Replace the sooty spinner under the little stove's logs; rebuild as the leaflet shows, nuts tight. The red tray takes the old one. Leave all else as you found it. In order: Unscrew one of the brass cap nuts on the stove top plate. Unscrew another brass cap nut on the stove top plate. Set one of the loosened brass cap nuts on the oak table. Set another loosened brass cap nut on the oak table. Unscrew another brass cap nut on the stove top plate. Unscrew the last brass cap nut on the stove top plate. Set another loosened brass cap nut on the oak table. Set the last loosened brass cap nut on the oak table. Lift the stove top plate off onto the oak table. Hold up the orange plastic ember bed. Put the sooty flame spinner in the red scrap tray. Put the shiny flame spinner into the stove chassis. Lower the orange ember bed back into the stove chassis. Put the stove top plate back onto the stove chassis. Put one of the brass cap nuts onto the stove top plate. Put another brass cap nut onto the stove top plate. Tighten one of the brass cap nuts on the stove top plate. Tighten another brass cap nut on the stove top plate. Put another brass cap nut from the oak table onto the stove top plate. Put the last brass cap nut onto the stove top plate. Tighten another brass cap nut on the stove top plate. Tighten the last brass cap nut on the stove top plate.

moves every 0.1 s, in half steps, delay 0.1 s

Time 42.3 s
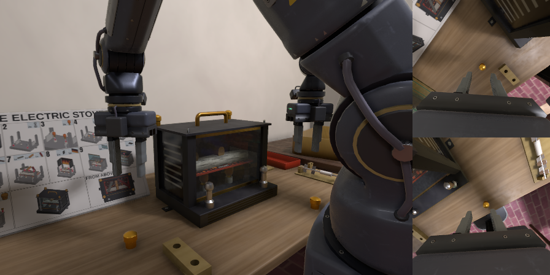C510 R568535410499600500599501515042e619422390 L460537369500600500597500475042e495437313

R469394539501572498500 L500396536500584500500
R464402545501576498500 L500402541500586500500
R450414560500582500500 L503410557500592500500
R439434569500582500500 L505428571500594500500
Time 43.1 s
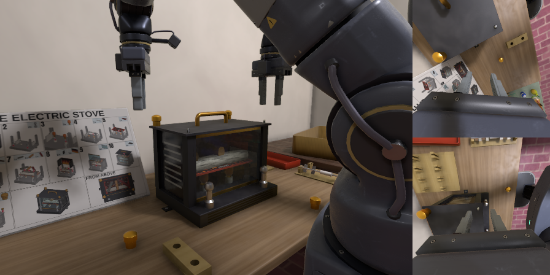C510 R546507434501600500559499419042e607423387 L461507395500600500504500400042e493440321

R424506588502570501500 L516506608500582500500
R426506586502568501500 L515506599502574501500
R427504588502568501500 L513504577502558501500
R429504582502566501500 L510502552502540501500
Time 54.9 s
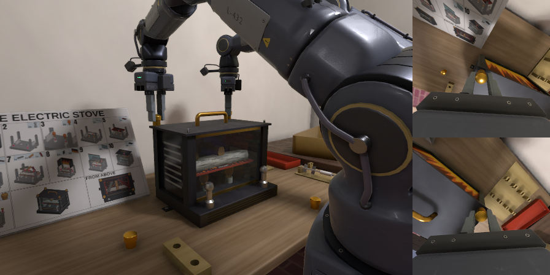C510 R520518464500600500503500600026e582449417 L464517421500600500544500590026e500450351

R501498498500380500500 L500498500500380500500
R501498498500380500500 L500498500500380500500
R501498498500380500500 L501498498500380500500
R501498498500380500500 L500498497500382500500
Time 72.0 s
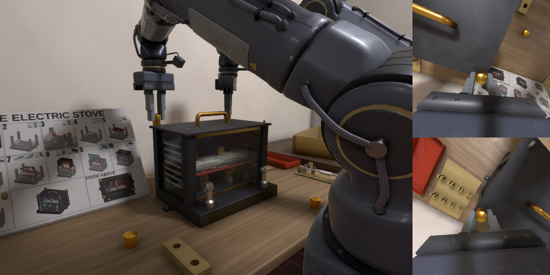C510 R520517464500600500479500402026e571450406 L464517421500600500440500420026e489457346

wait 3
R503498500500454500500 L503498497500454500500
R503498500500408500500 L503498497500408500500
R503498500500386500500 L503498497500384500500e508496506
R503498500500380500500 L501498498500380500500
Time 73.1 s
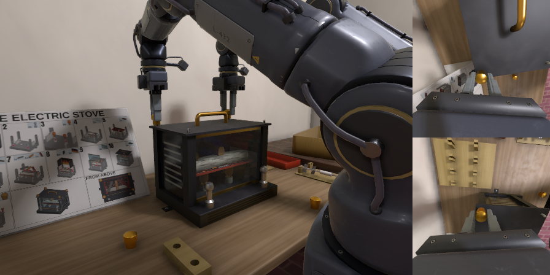C510 R520517464500600500586500449026e576449411 L464517421500600500557500418026e493454348

R501498498500382500500 L501498498500382500500
R503498500500380500500 L503498500500380500500
R503498500500380500500 L503498500500380500500
R503498500500384500500 L503498500500382500500
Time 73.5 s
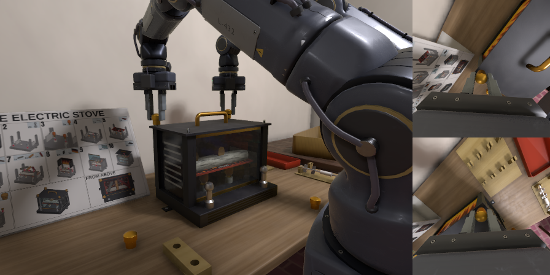C510 R520517464500600500596500529026e579449414 L464517421500600500599500487026e497451349

R503498500500382500500e506504512 L501498498500382500500
R503498500500380500500 L501498498498382499500e507502511
R503498500500384500500 L501498498500384500500
R503498500500380500500 L501498498500380500500
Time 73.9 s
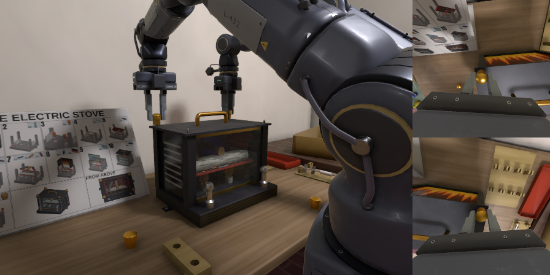C510 R519517464500600500552500585026e581449416 L464517421500600500583500555026e499450350

R503498500500382500500 L501496498500382500500
R503496500500382500500 L501494498500380500500
R503496500500384500500 L501494498500382500500
R503494500500392500500 L501494498500392500500
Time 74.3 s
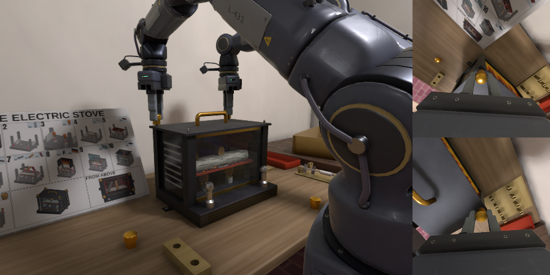C510 R520517464500600500463500593026e584450420 L464517421500600500504500600026e502449352

R503496500500426500500 L501496498500428500500
L501496498500472500500
L501498498
R501498498502500501500
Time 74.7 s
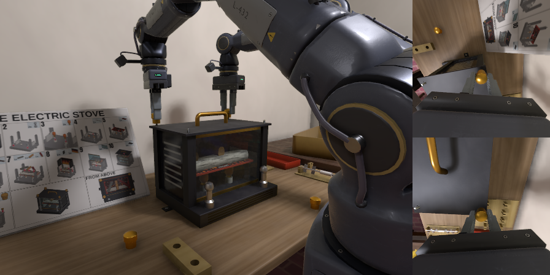C510 R520516464500600499427500569026e585451421 L464516421500600500463500593026e504449353

hold
hold
R501482498 L501482498
R505464494500502500500 L499464494
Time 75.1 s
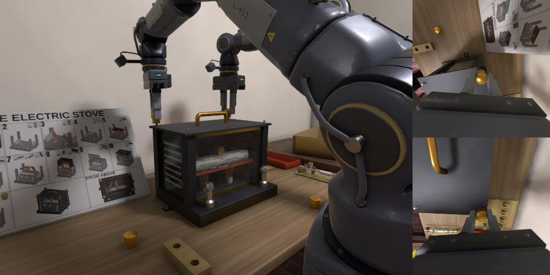C510 R520516464500600500427500569026e585451421 L464516421500600500463500593026e504449353

R519454479500508500500 L494454472502510501500
R538460456500518500500 L484460446502520501500
R557474435500528500500 L474476418500530500500
R571490418500534500500 L466494398498538499500
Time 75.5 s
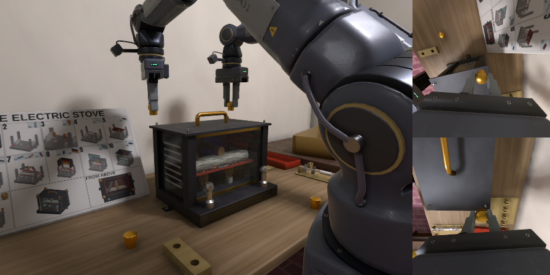C510 R523509461500600500432500573026e589445418 L463509416500600501469499595026e504445348

R577500413498538499500 L464512392500546500500
R577500410498538499500 L466526396500548500500
R578500412498538499500 L471548408500550500500
R576502412498538499500 L477570423500552500500
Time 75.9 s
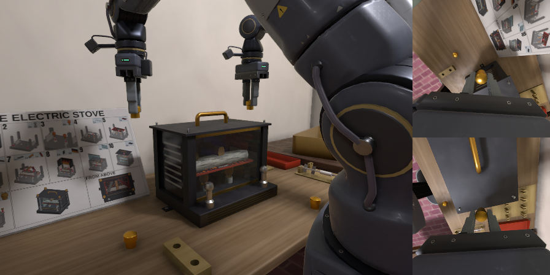C510 R540508442500600500455500590026e610429405 L454512393500600500503500600026e500437330

R576512415498540499500 L485592442499550502500
R573522418498542499500 L491604460499548502500
R565546429500544500500 L497606472500544500500
R556568440500546500500 L499606476500544500500e462532500
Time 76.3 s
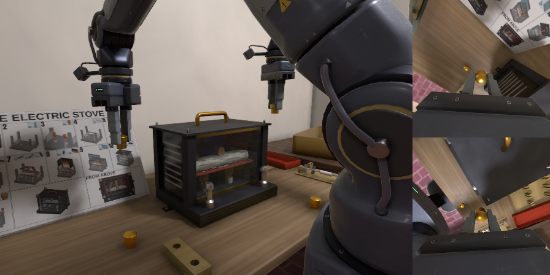C510 R553511426500600500479500598026e621425398 L451529383500600500534500594026e497439327

R541590456498546499500 L498608478500542500500
R527602473498544499500 L498612478502542501500
R517610485500540500500 L498608478502542501500
R513610490500538500500 L499602479500540500500
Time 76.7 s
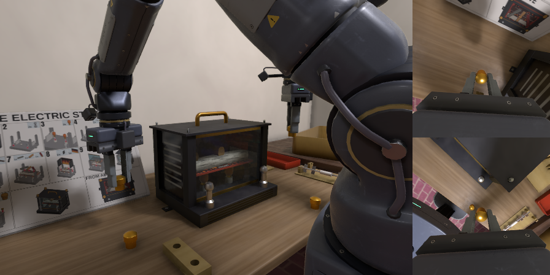C510 R562531417501600500515500599026e619424398 L450555377500600500564500577026e487449328

R513612490500538500500e415520519 L501580483500532500500
R511612493500538500500 L500554487500522500500
R509606492502536501500 L499522494
R512604492502536501500 L503508497
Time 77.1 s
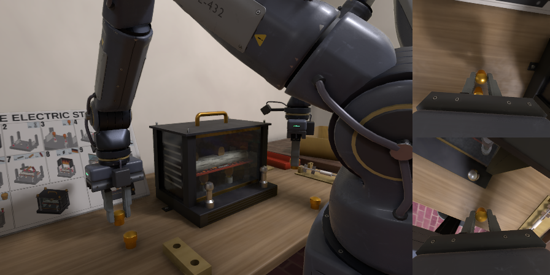C510 R564551415501600500538500593026e605428401 L450569375501600500578500563026e482454329

R509580495502528501500
R508552496500518500500 L501496498
R504526498499510502500
hold
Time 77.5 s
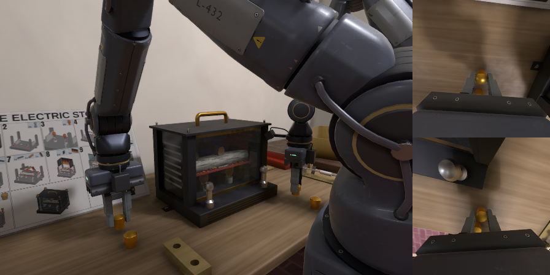C510 R565569414501600500556499583026e589436405 L450570374501600500578500562026e482455330

L503498500502502501500
R501498498
hold
hold
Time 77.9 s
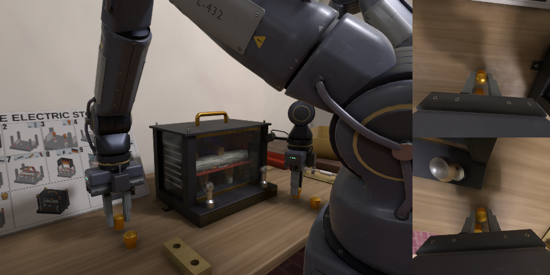C510 R565570414500600500557500582026e589437406 L450570374500600500579500561026e482455329

R501504498 L503504500
R501510498 L503510500
R500514500 L501514498
R502514501500500500516 L500514500500498500516
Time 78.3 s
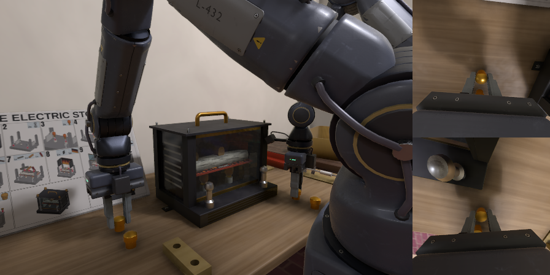C510 R565572414500600500557500582026e587438406 L450572374500600500579500561026e481456330

R503510500
L503502500
hold
hold
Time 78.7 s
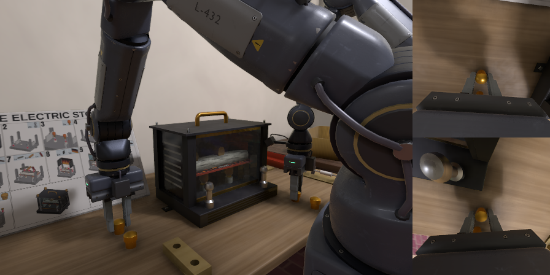C510 R565573414500600500557500582042e586439407 L450573374500600500578500562041e481457330

hold
hold
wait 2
R501480498 L501482498499506502500
R502460501502498501500 L501462498500512500500
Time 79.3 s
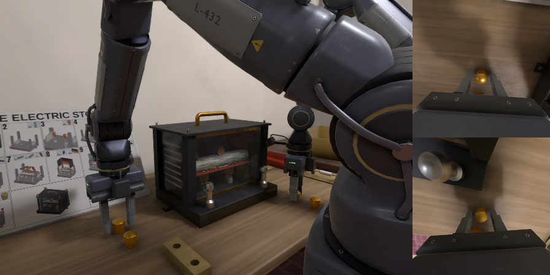C510 R565573414500600500557500582042e586439407 L450573374500600500579500562042e481457330

R503434503503494500500 L504434501500520500500
R508416506501488498488 L504414501500528500496
R516406518504470498500 L507398508500534500500
R525410533507452498500 L510392510500536500500
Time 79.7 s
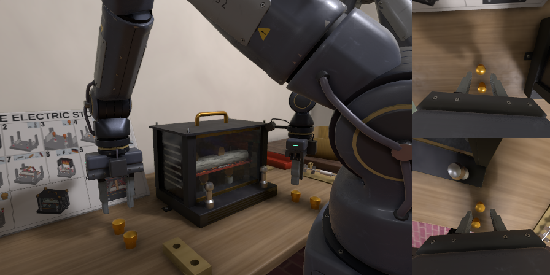C510 R566559415501600501552499586042e596432402 L450559375500600500588500548042e484451326

R530420539508442496500 L513392513500536500500
R530424542510438498500 L513390513500536500500
R530424542511436499500 L512390514500536500500
R529426541511436499500 L513392513500536500500
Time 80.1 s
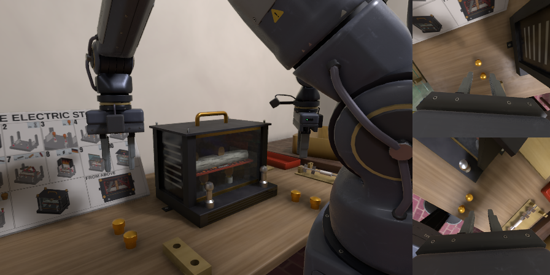C510 R572542423500600507513493599030e617425399 L452537377500600500597500525038e490442320

R530426542511436499500 L515392517500536500500
R529428541510438500500 L519394521500538500500
R527428540510438503500 L533406532500542500500
R526430538509438505500 L547418543500544500500
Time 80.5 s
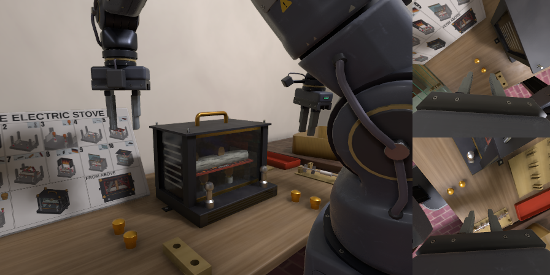C510 R578525433494599514464484592030e638424393 L457513382500600500600500494038e497437317

R522440533507448503500 L562440557500546500500
R515458522506462502500 L571464565500544500500
R508476512504480501500 L578486573500540500500
L582496573500538500500
